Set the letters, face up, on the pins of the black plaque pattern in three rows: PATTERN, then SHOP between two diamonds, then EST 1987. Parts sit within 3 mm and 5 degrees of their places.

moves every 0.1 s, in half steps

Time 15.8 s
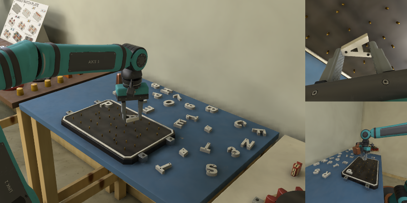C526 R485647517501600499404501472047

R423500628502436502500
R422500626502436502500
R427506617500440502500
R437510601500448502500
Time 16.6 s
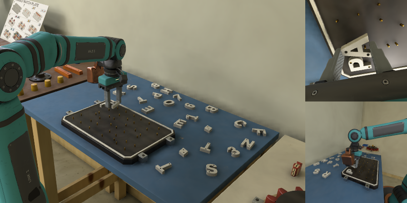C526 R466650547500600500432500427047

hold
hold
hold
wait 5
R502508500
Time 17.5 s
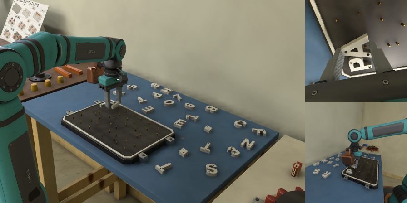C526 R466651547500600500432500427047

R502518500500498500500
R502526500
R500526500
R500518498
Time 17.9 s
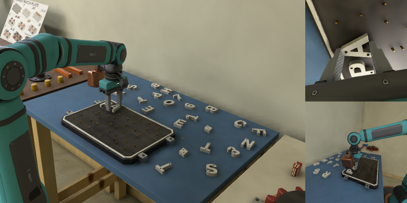C526 R466655548500600500433500426047

R500510498500500500511
R500502498
hold
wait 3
R500484498
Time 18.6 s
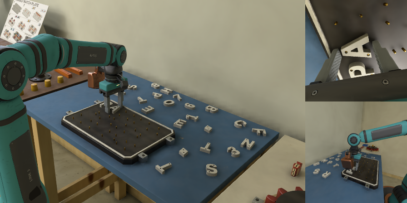C526 R466656548500600500433500426058

R499468496
R504458487
R513458474500502500500
R527468450500504500500
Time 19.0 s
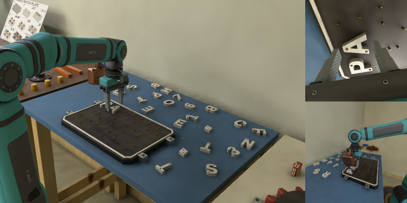C526 R467650546500600500432500426058

R540478426500506500500
R553488402500506500500
R561492387500506498500
R566498378500508498500
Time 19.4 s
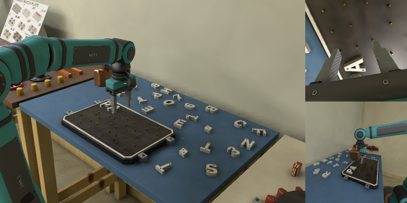C526 R476648530500600501430500429058

R566498378498508498500
R566500378498508500500
R568498378498508500500
R568500376498508498500
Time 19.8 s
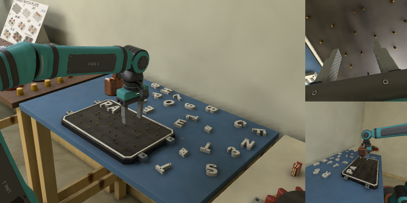C526 R488648509499600501426500432058

R568498376498508498500
R568498376498508498500
R568498376498508498500
R568500376498508498500
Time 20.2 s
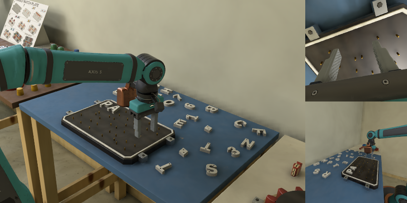C526 R501648487499600501423500436058

R566500378498508498500
R561508387
R555516402498506498500
R540526426
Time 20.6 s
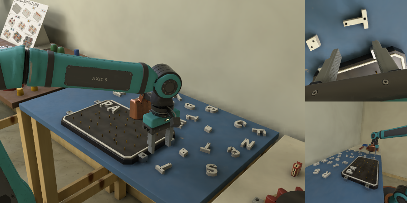C526 R512649467500600501421500439058

R527526450
R512518472
R504508487
hold
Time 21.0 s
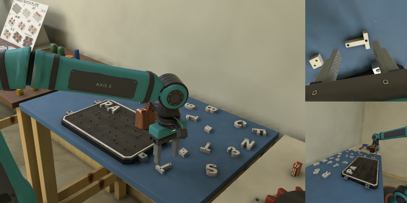C526 R516653461500600500420500440058

hold
hold
R498512498500502500500
R496526499
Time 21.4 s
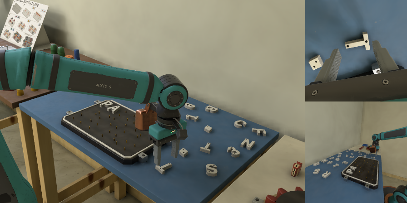C526 R515654460500600500420500440058

R496538499
R498538498500502500500
R498530498
R498518498
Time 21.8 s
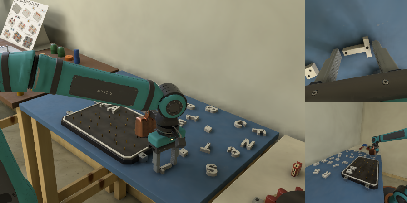C526 R515660460500600500419500441058

hold
hold
hold
R500498498500500500482
hold
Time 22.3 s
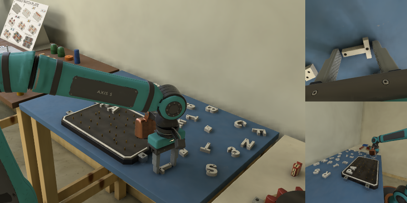C526 R515661460500600500419500441054

hold
hold
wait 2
R498482500500500500490
R498464500
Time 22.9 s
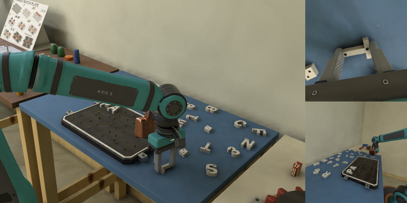C526 R515660461500600500419500441047

R493444509500510500500
R487436520502524500500
R478440543502548500500
R466452563500570500500
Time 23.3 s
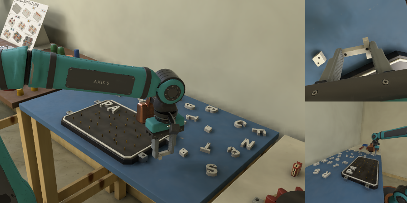C526 R513649466500600500409500458047

R459472580500586500500
R454486589502596500500
R452496591502600500500
R452498593502602500500
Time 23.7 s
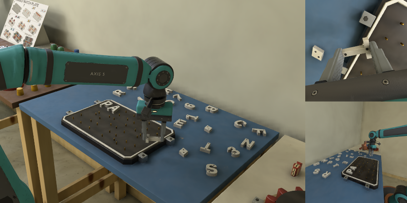C526 R506647479500600499400500509047

R452500593502602500500
R452500593502602500500
R452500593502602500500
R452498593502602500500
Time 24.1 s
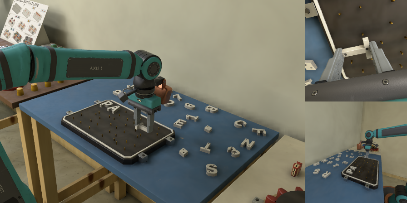C526 R497647496500600499425501566047

R452498593502602500500
R452498593502602500500
R452500593502602500500
R453500595502604502500
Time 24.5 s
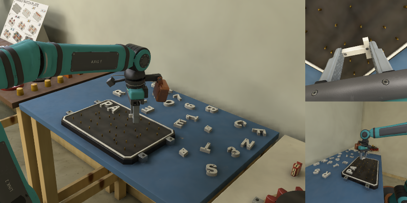C526 R488647516501600499488501599047

R453498595502606502500
R452500593502604502500
R454506589502598500500
R460512576502584500500
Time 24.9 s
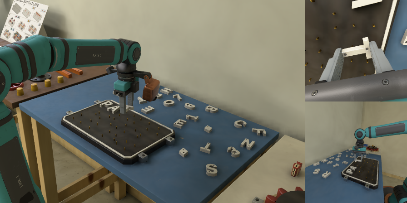C526 R480648532501600500549500587047

R471518556500562500500
R483516535500540502500
R490510516
hold
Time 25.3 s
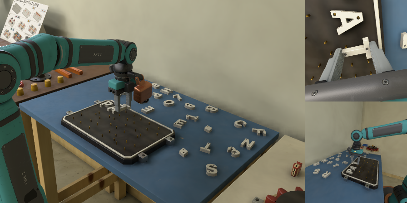C526 R476651539500600500568500573047

R498498498
hold
hold
R500508498
R499518496
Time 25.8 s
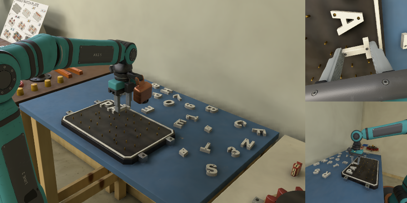C526 R476651539500600500568500573047

R499526496
R499524496
R500518498
R500510498500500498511
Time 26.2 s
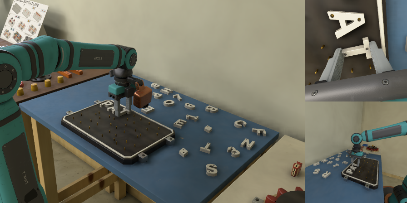C526 R476656538500600500568501573050

hold
hold
hold
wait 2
R498484500
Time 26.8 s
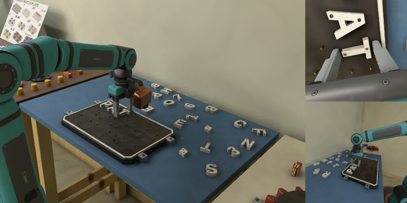C526 R476656538500600500568500573058

R500468500
R503458510502492500500
R509458521502480500500
R518468546500460500500
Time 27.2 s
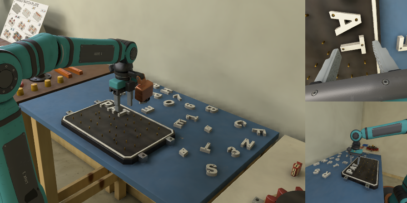C526 R477649541500600500562500578058

R527478567500440500500
R537488590500420500500
R542494603500408500500
R546496611500402500500
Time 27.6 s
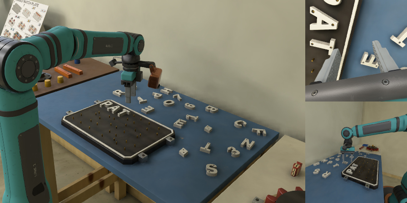C526 R484647557500600500517500599058

R547500611500402500500
R544508601502408500500
R538516588502420500500
R527522565502440500500
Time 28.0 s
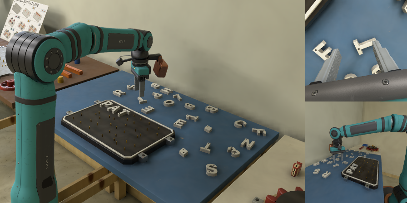C526 R491649574500600500467500595058

R518524542500460500500
R507516521500480500500
hold
hold
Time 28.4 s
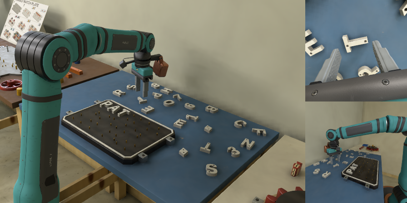C526 R494652580500600499451500587058

R500498498502500500500
hold
hold
R498514498
